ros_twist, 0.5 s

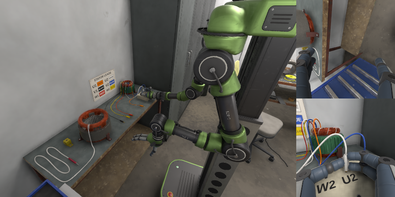R 640 -417 865, 89 -46 -1, -46 -89 8, 4, tips 0 -11 127, 12 11 130, -12 11 129. L 349 221 870, 64 0 -77, -77 0 -64, 126, tips 0 75 145, 12 -74 147, -12 -74 147. Base. Camera 101 746 1578, 32 -78 -53, -92 -38 0

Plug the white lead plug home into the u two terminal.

right_twist: {linear: {x: -0.002, y: 0.001, z: -0.011}, angular: {x: 0.01, y: 0.00, z: 0.00}}
right_gripper: {position: 0.000}
right_thumb: {thumb_x: 0.000, thumb_y: 0.002, thumb_z: -0.002}
right_index: {index_x: 0.000, index_y: 0.000, index_z: 0.000}
right_middle: {middle_x: 0.000, middle_y: 0.000, middle_z: 0.000}
left_twist: {linear: {x: -0.002, y: 0.001, z: 0.001}, angular: {x: 0.00, y: 0.00, z: 0.00}}
left_gripper: {position: 0.126}
left_thumb: {thumb_x: 0.000, thumb_y: 0.000, thumb_z: 0.000}
left_index: {index_x: 0.000, index_y: 0.000, index_z: 0.000}
left_middle: {middle_x: 0.000, middle_y: 0.000, middle_z: 0.000}
cmd_vel: {linear: {x: 0.000, y: 0.000}, angular: {z: 0.000}}
